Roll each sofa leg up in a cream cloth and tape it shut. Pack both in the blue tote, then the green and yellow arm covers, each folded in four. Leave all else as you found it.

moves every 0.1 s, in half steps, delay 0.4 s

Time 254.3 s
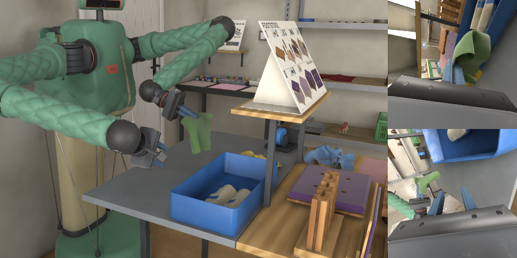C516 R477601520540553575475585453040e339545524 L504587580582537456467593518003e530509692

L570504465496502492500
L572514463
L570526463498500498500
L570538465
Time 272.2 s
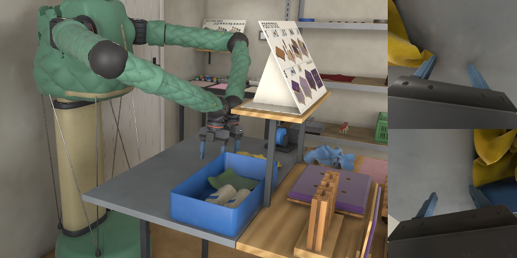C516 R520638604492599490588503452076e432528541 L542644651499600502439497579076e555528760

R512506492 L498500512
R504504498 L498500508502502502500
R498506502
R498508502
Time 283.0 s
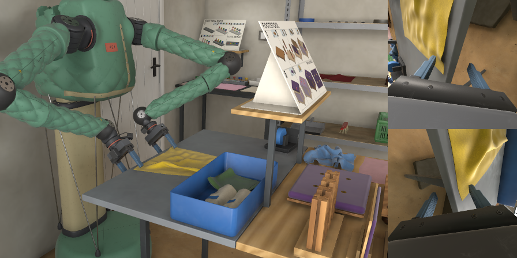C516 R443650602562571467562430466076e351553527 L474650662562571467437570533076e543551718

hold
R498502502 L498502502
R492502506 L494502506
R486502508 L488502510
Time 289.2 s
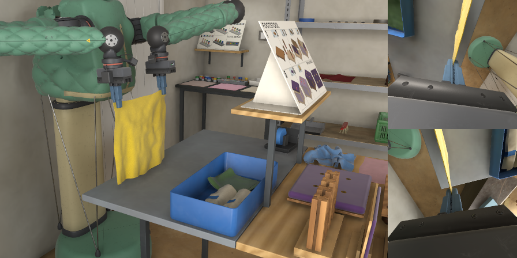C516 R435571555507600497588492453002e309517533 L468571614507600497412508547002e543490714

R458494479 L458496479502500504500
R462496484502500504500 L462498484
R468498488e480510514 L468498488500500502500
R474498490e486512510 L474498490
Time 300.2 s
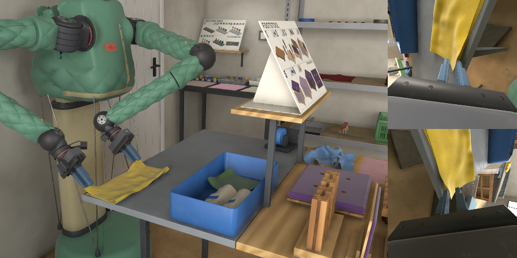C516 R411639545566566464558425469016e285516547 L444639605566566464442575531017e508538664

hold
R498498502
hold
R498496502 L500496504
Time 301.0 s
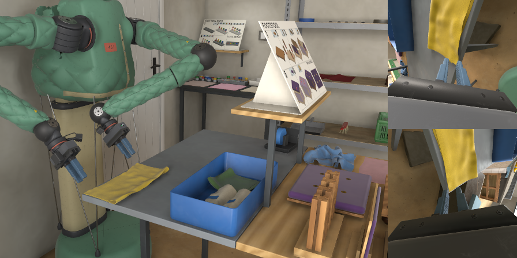C516 R405634548562572467563430466019e279511551 L438634608561572467437570534019e510538665

R498486494518512506500 L516488526502500506500
R498486494518514506500 L516488526502500506500
R498486494518516506500 L520488528504500504500
R498488490520516506500 L522488530504500504504
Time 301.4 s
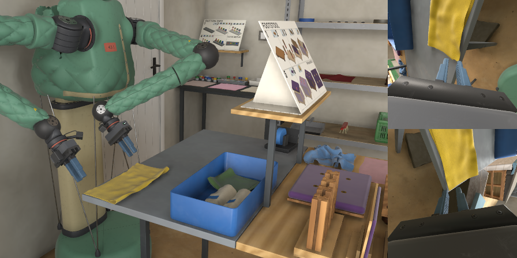C516 R405633547558575469563434458019e279509551 L440633611560574468435568535023e513537668

R498488488522516506500 L524488532504498506500
R500488488524518506500 L524488534502500506500
R500490488524518506500 L524488534502500506500
R502490488524518508500 L526488536504500508505
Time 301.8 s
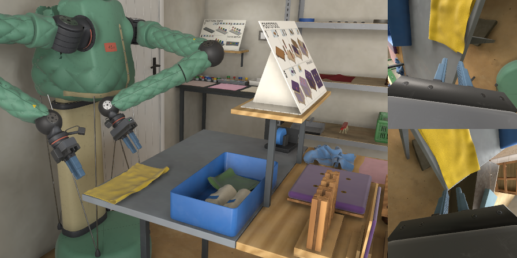C516 R405631546552582474560444443019e279506551 L444631616557577469433564536025e519535673

R504492486524518508500 L528490536504500508500
R506496486526520508500 L530490538504500506500
R506498486528520508500e518514484 L530488538504500506500
R508500486528520508507e516522484 L530488538504500508504
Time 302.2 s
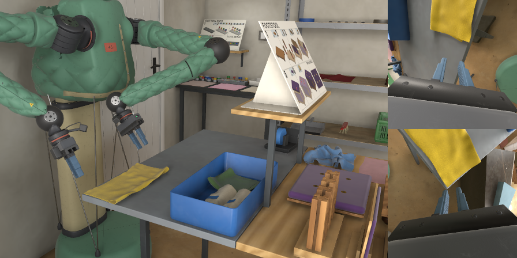C516 R405629542545588483554458427019e281503550 L449629623553580471430560537029e526532681

R508502486528522508500e520524482 L530490538504500508500
R508504488528522508513e524522480 L532492538504500508500
R508508488528520508500e528522478 L533492540504500508500e527478550
R510508490526520508505 L532492538504498508504
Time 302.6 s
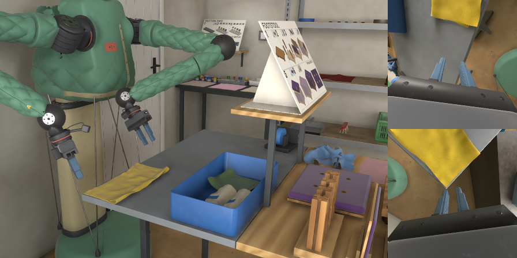C516 R406629539537593494544477413019e284503548 L455627630549583474427555539034e533529691

R510510490526522508500 L532492538506500506500
R510512492528520508505 L532492538506500506500
R510512494528520508500 L534492538504500508500
R512510496526520506506 L532494536504500508505
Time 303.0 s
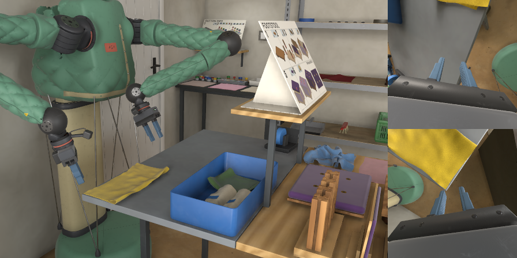C516 R408630535531595509530499405032e287507545 L462626639543587476423549541038e541525703

R512512498526520506500 L532494536504500508500
R510514498526520508506 L532494536504500508500e519480556
R510514500526520508500 L530494536504500506500e515480550
R508512500524518508505 L530494534504500506504e515484550
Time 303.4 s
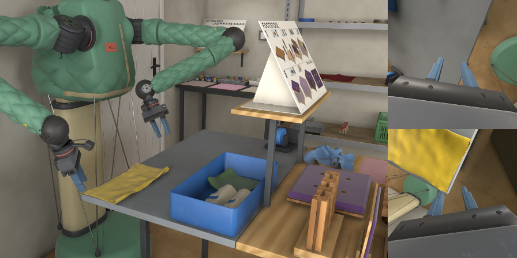C516 R411633533528593524514521403042e292511542 L470624646538590479421544542042e546521716

R508514502524518506500 L530494532504500506500e515484554
R508514504524518506506 L530496532502500506500e511482550
R508512506522516506500 L526496530502500506500
R508512506520516506505 L526496528504498506505
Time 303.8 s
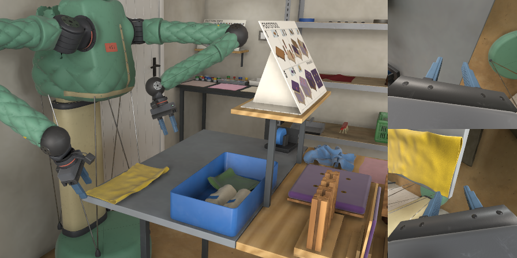C516 R413637532527588538498540408054e297515539 L477623654533593482418538544047e551517729

R508510506520516506500 L526496528504500506500
R508510508520514506506 L524496526502500506500
R506508506516514504500 L520496524502500504500
R506508508516512504500 L520498524502500504504
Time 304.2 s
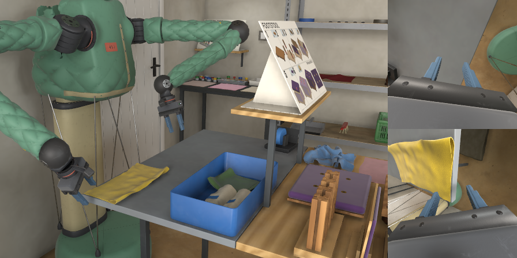C516 R415640533529582550484555418065e302519536 L483623660529594484417533545051e553514741

R504506508514510504500 L518498520502500504500
R504506508512510504500 L516496518502500504500e500486518
L508496512e498492504
R498498504502502500500 Le500500500
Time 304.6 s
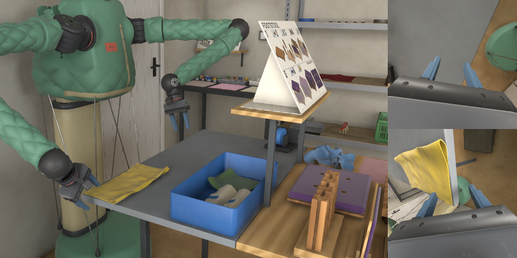C516 R417643534531576558472565429076e306522534 L488623665525596486415528545056e555512751

hold
hold
R500502502500500500500
R500508502
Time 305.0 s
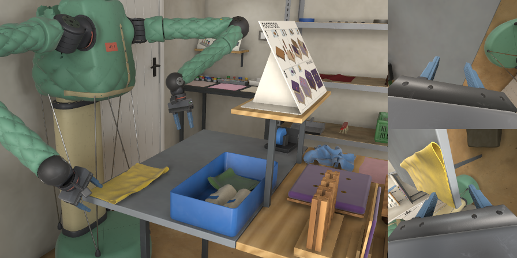C516 R418645535533571562466570437076e308524534 L492622669522597487415526546060e555509756

R500510504
R500512504
R502512504
R502512504
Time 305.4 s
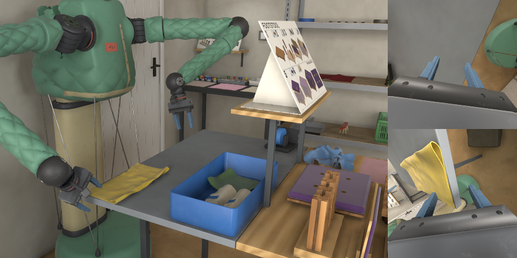C516 R418645535533571562466570437076e308524534 L491622669522597488415526545060e555510757

R500512504
R500510502500500500500
hold
hold
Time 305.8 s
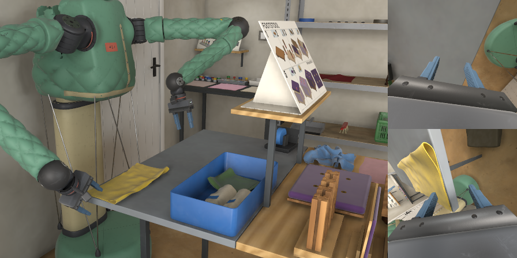C516 R418649535533571562466570438076e309526533 L492622669522597488415526545060e555510757

R498498502500500500500
hold
hold
R496498498
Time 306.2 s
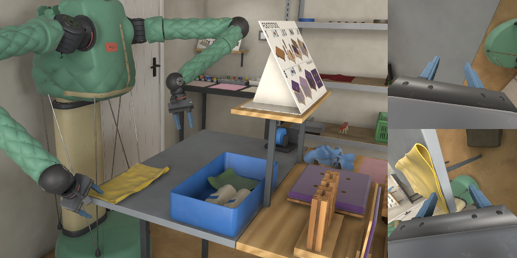C516 R419651535533571562466571438076e311527533 L491622669522597488415526545060e555510757

R494498492
R490498488
R490498486
R490498486
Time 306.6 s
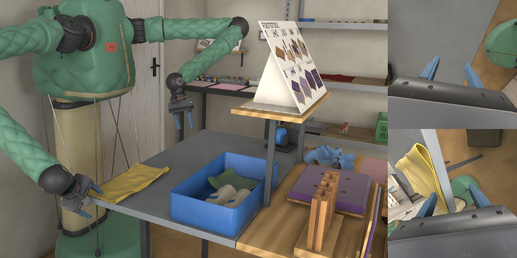C516 R419651535533570563467571438076e311527533 L491622669522597488415526545060e555510757

R490498486
R490498486
R492498490
R494498496
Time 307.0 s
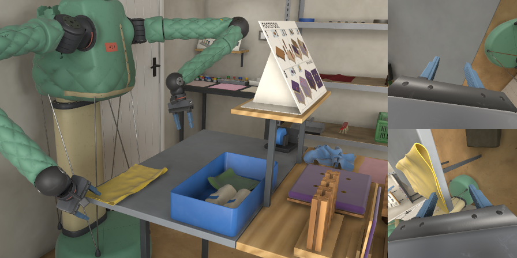C516 R417651532533570563467571438076e311527533 L491622669522597488415526545060e555510757

hold
R498498500
hold
R500496502498500500486
